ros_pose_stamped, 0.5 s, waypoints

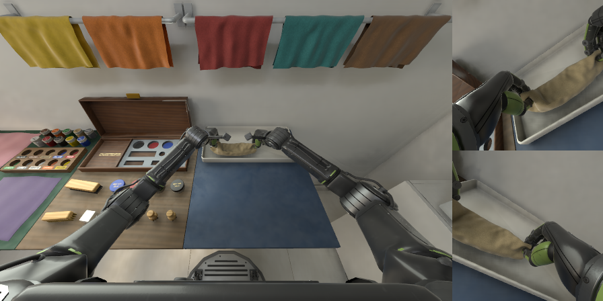R 616 -143 850, 12 14 -98, 99 0 12, 0, tips 16 44 121, 20 59 125, 4 58 124, -12 55 122, -28 57 109. L 612 50 864, 14 -15 -98, -99 9 -15, 0, tips 16 -42 122, 21 -58 125, 4 -55 124, -13 -52 121, -27 -54 109. Base. Head 0 49. Camera 103 -1 1405, 66 0 -75, 0 -100 0
right_pose: {position: {x: 0.6163, y: -0.1433, z: 0.8502}, orientation: {x: -0.701, y: -0.707, z: -0.094, w: 0.007}}
right_gripper: {position: 0.0000}
right_thumb: {thumb_x: 0.0162, thumb_y: 0.0441, thumb_z: 0.1213}
right_index: {index_x: 0.0204, index_y: 0.0588, index_z: 0.1247}
right_middle: {middle_x: 0.0042, middle_y: 0.0582, middle_z: 0.1243}
right_ring: {ring_x: -0.0125, ring_y: 0.0550, ring_z: 0.1217}
right_little: {little_x: -0.0278, little_y: 0.0568, little_z: 0.1094}
left_pose: {position: {x: 0.6124, y: 0.0504, z: 0.8639}, orientation: {x: -0.668, y: 0.737, z: -0.100, w: 0.001}}
left_gripper: {position: 0.0000}
left_thumb: {thumb_x: 0.0156, thumb_y: -0.0423, thumb_z: 0.1223}
left_index: {index_x: 0.0210, index_y: -0.0578, index_z: 0.1250}
left_middle: {middle_x: 0.0041, middle_y: -0.0548, middle_z: 0.1241}
left_ring: {ring_x: -0.0126, ring_y: -0.0520, ring_z: 0.1214}
left_little: {little_x: -0.0272, little_y: -0.0545, little_z: 0.1094}
base: {forward: 0.0000, left: 0.0000, turn_left: 0.000}
head: {pan: 0.002, tilt: 0.850}

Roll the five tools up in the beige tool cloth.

right_pose: {position: {x: 0.6057, y: -0.1438, z: 0.8382}, orientation: {x: -0.700, y: -0.708, z: -0.091, w: 0.009}}
right_thumb: {thumb_x: 0.0170, thumb_y: 0.0520, thumb_z: 0.1182}
right_index: {index_x: 0.0202, index_y: 0.0518, index_z: 0.1223}
right_middle: {middle_x: 0.0047, middle_y: 0.0556, middle_z: 0.1231}
right_ring: {ring_x: -0.0125, ring_y: 0.0558, ring_z: 0.1217}
right_little: {little_x: -0.0277, little_y: 0.0578, little_z: 0.1094}
left_pose: {position: {x: 0.6020, y: 0.0500, z: 0.8521}, orientation: {x: -0.669, y: 0.737, z: -0.099, w: -0.001}}
left_thumb: {thumb_x: 0.0169, thumb_y: -0.0512, thumb_z: 0.1190}
left_index: {index_x: 0.0209, index_y: -0.0505, index_z: 0.1228}
left_middle: {middle_x: 0.0042, middle_y: -0.0545, middle_z: 0.1231}
base: {forward: -0.0002, left: -0.0001, turn_left: 0.000}
